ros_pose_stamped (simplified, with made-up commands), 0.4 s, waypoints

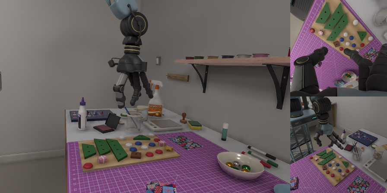R 611 -61 218, -1 0 -100, 85 53 0, 49, tips 0 -46 176, 30 125 157, 0 26 178, -30 125 157. Camera 329 -695 344, 48 86 -15, 88 -48 7
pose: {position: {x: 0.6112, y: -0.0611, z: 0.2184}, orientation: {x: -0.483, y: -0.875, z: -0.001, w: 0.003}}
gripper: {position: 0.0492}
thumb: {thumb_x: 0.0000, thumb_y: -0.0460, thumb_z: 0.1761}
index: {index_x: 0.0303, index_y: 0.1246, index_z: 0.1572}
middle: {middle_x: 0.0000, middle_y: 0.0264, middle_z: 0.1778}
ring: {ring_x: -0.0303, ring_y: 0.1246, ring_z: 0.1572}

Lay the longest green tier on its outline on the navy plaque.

pose: {position: {x: 0.5985, y: -0.0582, z: 0.1669}, orientation: {x: -0.595, y: -0.803, z: 0.000, w: 0.003}}
gripper: {position: 0.0302}
thumb: {thumb_x: 0.0000, thumb_y: -0.0274, thumb_z: 0.1762}
index: {index_x: 0.0303, index_y: 0.1247, index_z: 0.1570}
middle: {middle_x: 0.0000, middle_y: 0.0248, middle_z: 0.1778}
ring: {ring_x: -0.0303, ring_y: 0.1247, ring_z: 0.1570}
